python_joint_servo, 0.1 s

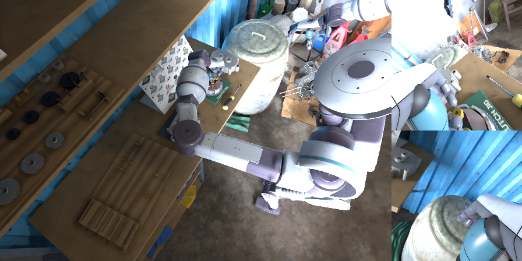R joints 63 139 -78 133 66 -11 48, 299 -653 152, 0 0 -100, 94 -35 0, 119, tips 21 -14 152, 30 130 154, 6 130 155. L joints 112 10 -94 83 110 -56 -41, 653 -250 100, 0 1 -100, 28 96 1, 9, tips 24 -37 133, 27 -79 135, 9 -55 92. Torso joints 448. Base. Camera 324 556 1185, 23 -37 -90, -89 -44 -5
right.servo_j([1.091, 2.434, -1.370, 2.314, 1.150, -0.197, 0.835])
right.gripper.move(0.119)
right.move_thumb(0.021, -0.014, 0.152)
right.move_index(0.030, 0.130, 0.154)
right.move_middle(0.006, 0.130, 0.155)
left.servo_j([1.963, 0.181, -1.642, 1.454, 1.922, -0.972, -0.720])
left.gripper.move(0.009)
left.move_thumb(0.024, -0.037, 0.133)
left.move_index(0.027, -0.079, 0.135)
left.move_middle(0.009, -0.055, 0.092)
torso.move(0.448)
base.move(0.000, 0.000, 0.000)

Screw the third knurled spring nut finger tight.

right.servo_j([1.092, 2.434, -1.370, 2.314, 1.149, -0.199, 0.836])
left.servo_j([2.033, 0.228, -1.739, 1.580, 1.759, -0.770, -0.312])
left.move_thumb(0.024, -0.038, 0.133)
left.move_index(0.027, -0.078, 0.135)
